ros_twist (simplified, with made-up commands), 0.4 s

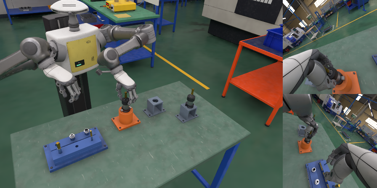R 547 -351 253, -1 0 -100, 92 39 -1, 30, tips 15 28 134, 25 74 135, 7 74 135, -11 74 131. L 640 -108 150, 0 -1 -100, -97 -22 1, 38, tips 14 -23 134, 26 -77 135, 7 -77 135, -10 -44 71. Base. Camera 1234 -667 774, -54 61 -58, 73 68 4

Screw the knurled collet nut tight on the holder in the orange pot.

right_twist: {linear: {x: 0.000, y: 0.002, z: 0.001}, angular: {x: 0.00, y: 0.00, z: 0.00}}
right_gripper: {position: 0.030}
right_thumb: {thumb_x: 0.000, thumb_y: 0.000, thumb_z: 0.000}
right_index: {index_x: 0.000, index_y: 0.000, index_z: 0.000}
right_middle: {middle_x: 0.000, middle_y: 0.000, middle_z: 0.000}
right_ring: {ring_x: 0.000, ring_y: 0.000, ring_z: 0.000}
left_twist: {linear: {x: 0.001, y: 0.002, z: -0.001}, angular: {x: 0.01, y: 0.01, z: -1.48}}
left_gripper: {position: 0.034}
left_thumb: {thumb_x: 0.000, thumb_y: -0.015, thumb_z: -0.002}
left_index: {index_x: -0.002, index_y: 0.003, index_z: 0.001}
left_middle: {middle_x: 0.000, middle_y: 0.002, middle_z: -0.002}
left_ring: {ring_x: 0.000, ring_y: 0.000, ring_z: 0.000}
cmd_vel: {linear: {x: 0.000, y: 0.000}, angular: {z: 0.000}}
